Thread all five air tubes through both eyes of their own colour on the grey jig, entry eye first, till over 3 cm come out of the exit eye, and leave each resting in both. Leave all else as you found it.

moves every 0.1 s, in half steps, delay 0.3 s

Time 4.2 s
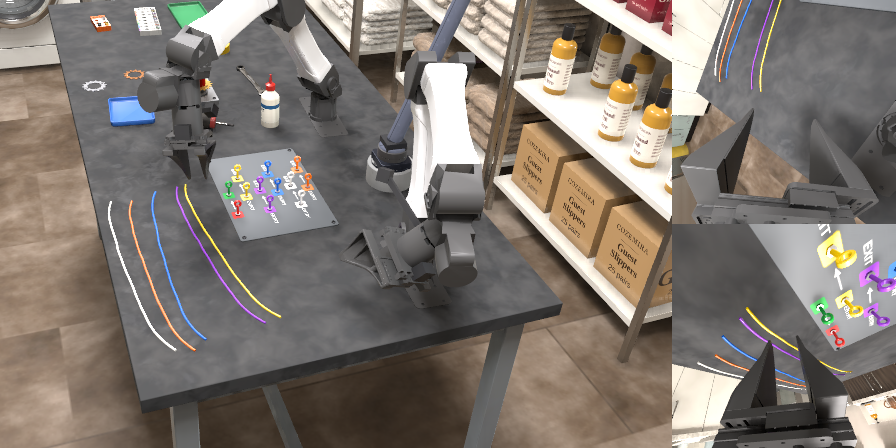C537 R440730583512594469599490507031 L518714505438578513569545557075

R495502497498470513500
R496498498498482508500
R498496499
hold
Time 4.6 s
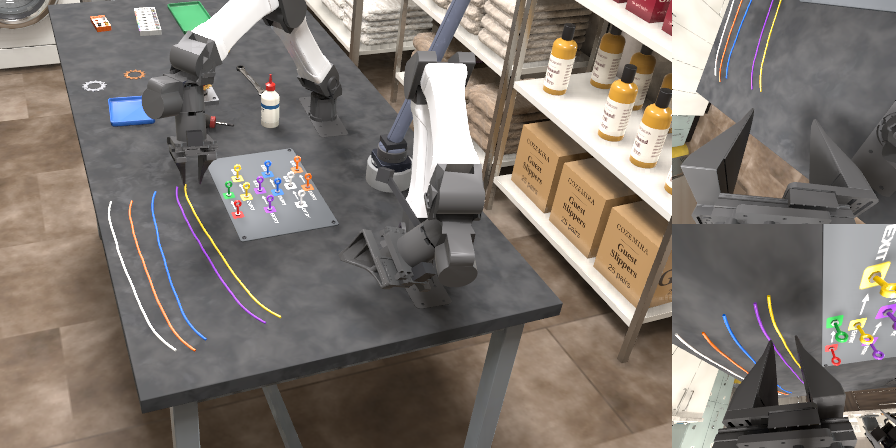C537 R438732582510595471594500534028 L518714505438578514569545557075

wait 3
R504500484500498500500
R507506470501498498500
R506512454501498498500
R509516448502498496500
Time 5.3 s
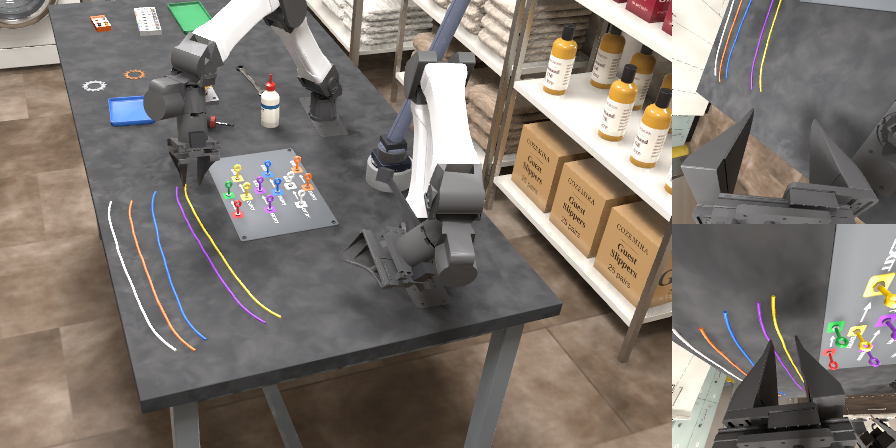C537 R438732582511595471592501538028 L518714505438578514569545557075

R509520451
R508520462
R508522480502500496500
R505524494505500496500
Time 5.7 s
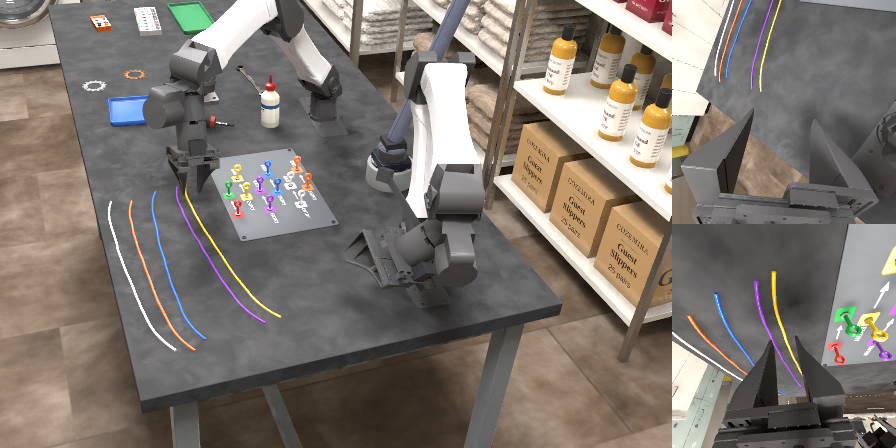C537 R439733574512595471592501539028 L518714505438578513569545557075

R504524500505500496500
R504524502505500496492
R505524503505500496500
R506526501504500497487
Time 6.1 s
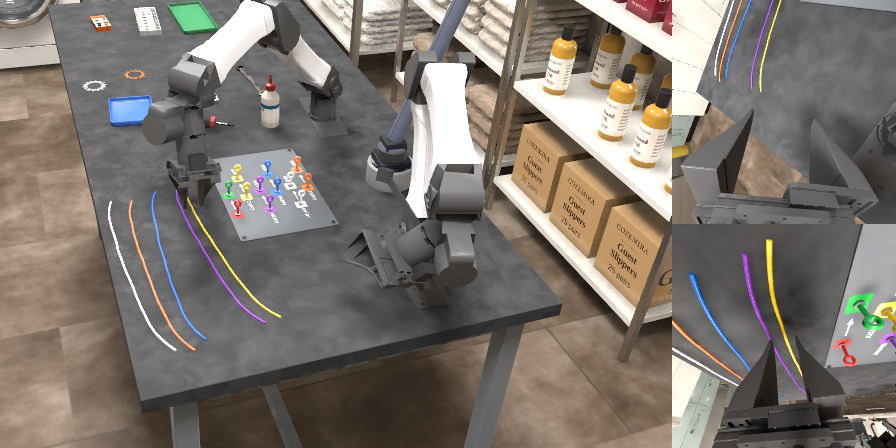C537 R440738570514595473592498540028 L518714505438578514569545557075

R506530501506500496500
R503534504506498496494
R503536504
hold
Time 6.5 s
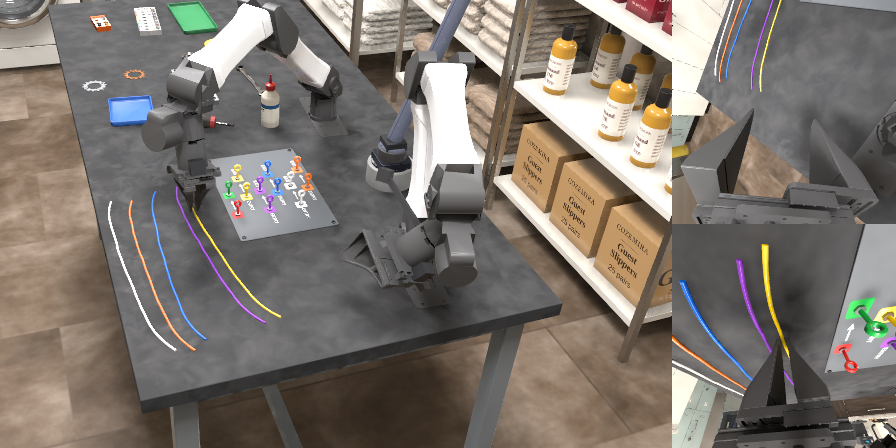C537 R440739570515595474592496539006 L518714505438578514569545557075

hold
R511500501504500497500
R521464495499500497500
R538432488
R553412480496500498500
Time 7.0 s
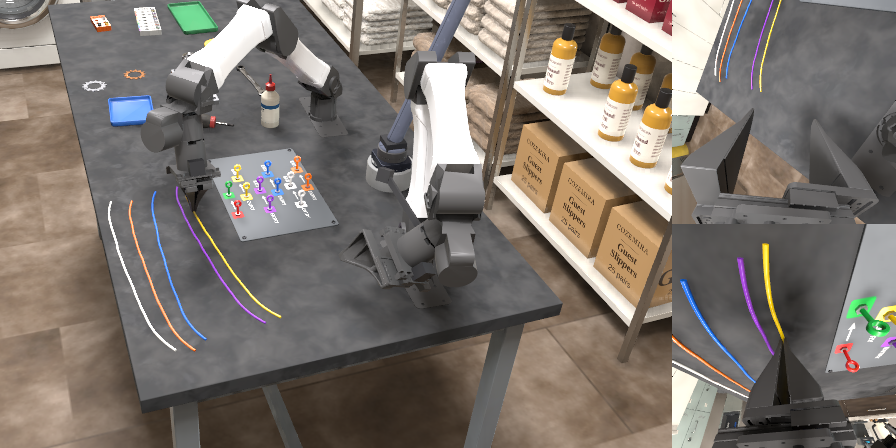C537 R440739570515595474592496539002 L518714505438578514569545557075

R572414465494500499500
R587434457493500496500
R599468452495500493500
R602492454497500492500
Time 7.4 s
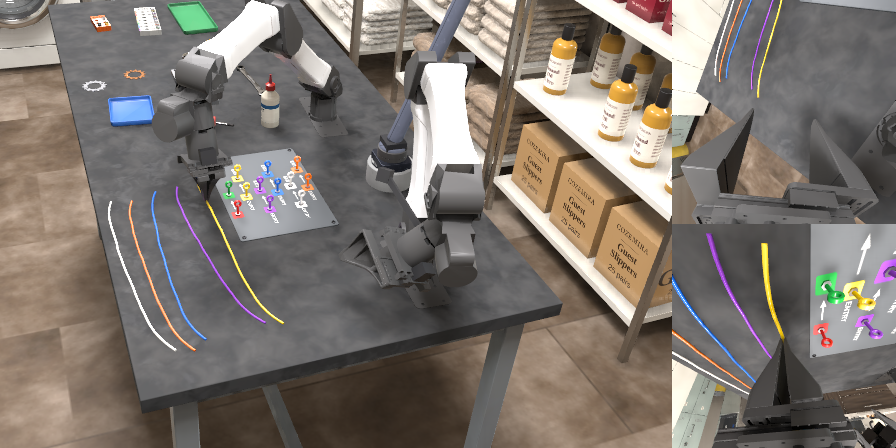C537 R450727567518595475592493539002 L518714505438578514569545557075

R593506463503500490500
R579516473507500490500
R546530490509500491500
R516538504510500494500
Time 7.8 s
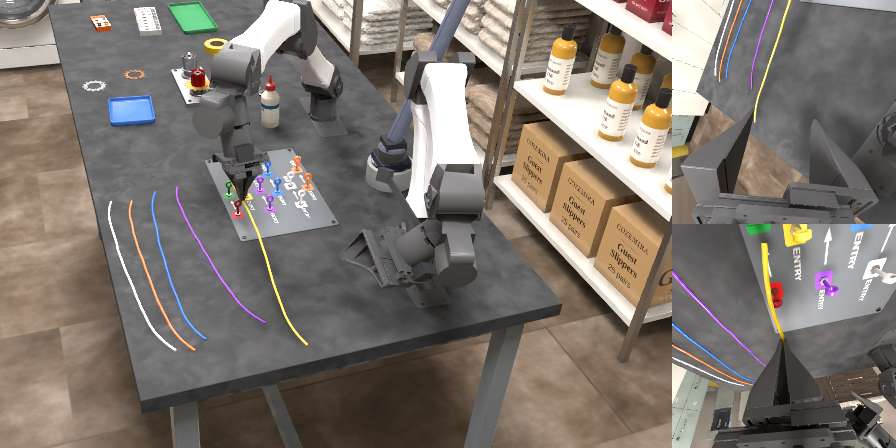C537 R469724558523594474591489539002 L518714505438578513569545557075

R501524507505500498500
R499506506500500500500
R500500504
hold
